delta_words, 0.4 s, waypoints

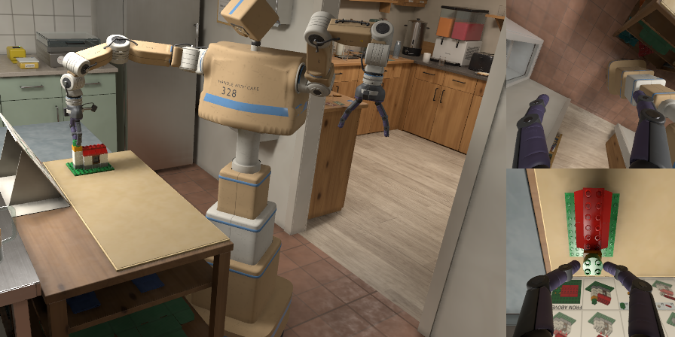R -641 695 1810, 1 100 0, 54 -1 -84, 34, tips 0 -24 145, 0 27 146. L 399 448 1489, 0 100 0, -93 0 37, 126, tips 0 75 146, 0 -74 147. Base. Camera 831, 3 38 92, 100 -9 0

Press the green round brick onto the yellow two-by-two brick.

R right 45 up 40 tipaway 0 open 27t500485500i500511500 L right 0 tipaway 0 B500500500
